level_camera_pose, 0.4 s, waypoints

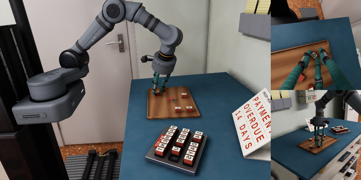R 70 383 880, -20 90 38, -42 -43 80, 34. Base. Camera 424, -4 39 92, 100 9 0
R517596470480590538458457580034 B500500500

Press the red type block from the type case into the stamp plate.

R517597470480590538458457580000
